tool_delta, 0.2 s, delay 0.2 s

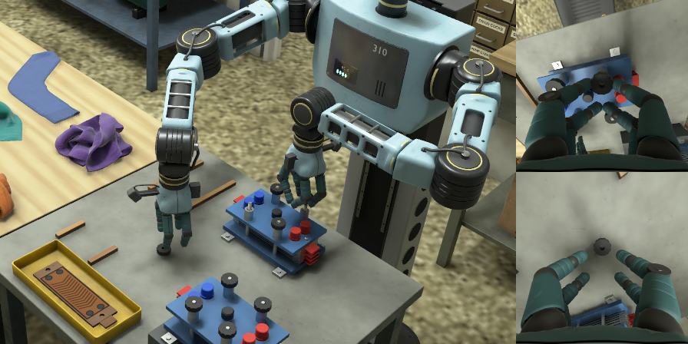R -81 1072 1261, 1 100 1, -28 -1 96, 38, tips 18 -27 131, 19 27 131, -19 27 131, -19 -27 131. L 175 995 1309, 0 100 0, 56 0 -83, 23, tips 19 19 131, 19 -20 131, -19 -7 127, -19 9 127. Base. Camera 1125, 5 58 81, 100 -9 0

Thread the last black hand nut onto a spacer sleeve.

R500500503500501499501t500499500i500500500m500500500r500501500 L500501500500500500485t500491497i500514495m500500500r500499500 B500500500
